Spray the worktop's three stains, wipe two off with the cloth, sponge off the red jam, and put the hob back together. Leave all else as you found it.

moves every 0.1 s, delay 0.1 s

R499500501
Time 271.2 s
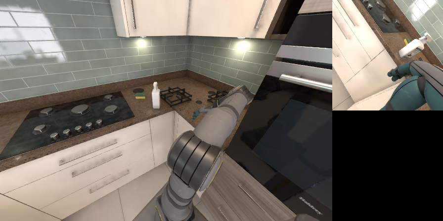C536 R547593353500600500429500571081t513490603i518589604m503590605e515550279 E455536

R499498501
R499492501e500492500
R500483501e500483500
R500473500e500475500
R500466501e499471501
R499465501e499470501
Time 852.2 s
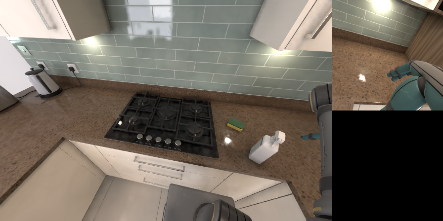C543 R615569287528591530578497437081t512490603i518587605m503589606e535551228 E511543

hold
hold
hold
hold
hold
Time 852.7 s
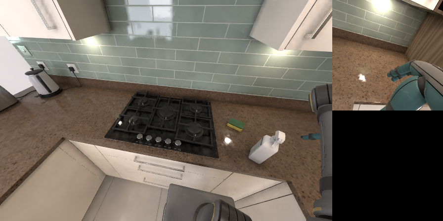C543 R615569287528591530578497437081t512490603i518587605m503589606e535551228 E511543

done
